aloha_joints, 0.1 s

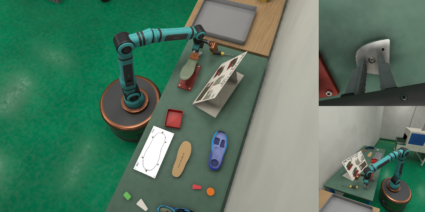R joints -39 2 108 0 70 45, 529 378 39, 0 0 -100, 11 99 0, 20. Base. Camera 750 -811 1588, -21 38 -90, 95 31 -9
[-0.678, 0.041, 1.884, 0.001, 1.217, 0.787, 0.18, 0.000, 0.000, 0.000]

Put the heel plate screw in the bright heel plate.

[-0.679, 0.032, 1.867, -0.004, 1.236, 0.789, 0.22, 0.000, 0.000, 0.000]
